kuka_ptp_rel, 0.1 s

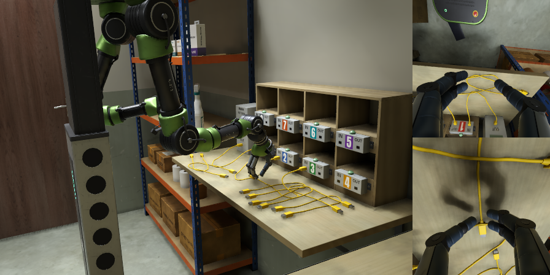R joints -16 5 89 0 -56 -166, 537 -66 890, -6 14 -99, -99 -9 5, 18, tips 0 -17 143, 12 18 145, -12 18 145. L joints -27 -35 135 -43 -104 -66, 284 218 977, 27 0 -96, 0 100 0, 46, tips 0 32 145, 12 -32 146, -12 -31 146. Torso joints 755. Base. Camera -244 -1295 1402, 40 89 -23, 91 -42 -5

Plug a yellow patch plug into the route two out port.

R: PTP_REL {A1 0.06, A2 0.01, A3 -0.47, A4 0.04, A5 0.45, A6 -0.06}
R: GRIP(8.6)
R: SET_thumb({thumb_x 0.0, thumb_y 8.4, thumb_z -2.9})
R: SET_index({index_x 0.0, index_y -6.9, index_z -2.0})
R: SET_middle({middle_x 0.0, middle_y -7.0, middle_z -2.4})
L: GRIP(46.5)
